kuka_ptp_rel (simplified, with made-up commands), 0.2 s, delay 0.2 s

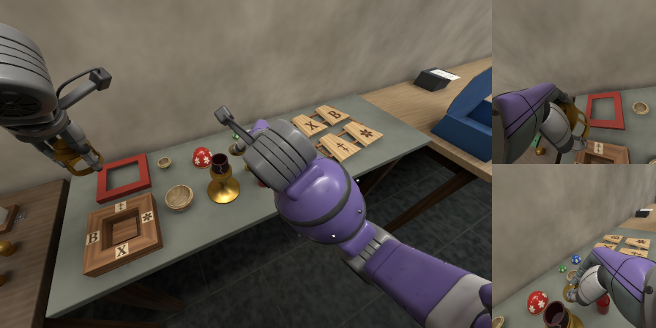R joints 56 16 -38 136 -5 -108 96, 491 -48 991, 45 48 -75, 73 -68 0, 0, tips 15 37 124, 16 59 125, 6 44 64, -10 42 56. L joints 150 55 -120 126 70 -94 117, 472 263 1021, 0 0 -100, -64 -76 0, 50, tips 16 -15 124, 22 -79 125, 4 -81 125, -13 -73 122. Torso joints 415. Base. Head -10 49. Camera 169 -13 1293, 65 -11 -75, -17 -99 0

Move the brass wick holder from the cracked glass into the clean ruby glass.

R: PTP_REL {A1 -5.73, A2 3.81, A3 1.69, A4 -1.43, A5 -1.88, A6 5.84, A7 2.62}
L: PTP_REL {A1 -0.07, A2 -0.04, A3 -0.03, A4 -0.02, A5 -0.03, A6 0.03, A7 0.03}
L: GRIP(35.6)
L: SET_ring({ring_x 1.3, ring_y 2.8, ring_z -1.4})
